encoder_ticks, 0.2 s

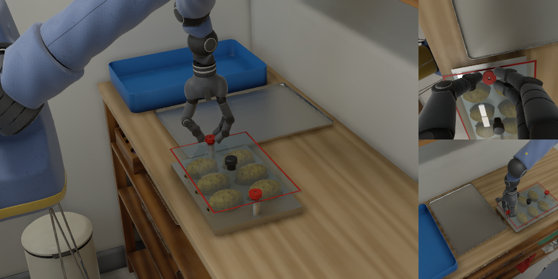R joints 128 16 -129 128 -48 14 -153, 569 -27 92, 0 1 -100, 97 -23 0, 22, tips 0 -23 176, 15 20 177, -15 22 178. Torso joints 611. Base. Camera 68 -1606 958, 27 84 -47, 94 -33 -6
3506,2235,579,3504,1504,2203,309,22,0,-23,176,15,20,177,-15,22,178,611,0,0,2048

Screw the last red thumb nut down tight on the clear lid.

3495,2241,591,3503,1488,2199,566,7,0,-14,173,15,15,176,-15,16,176,612,0,0,2048
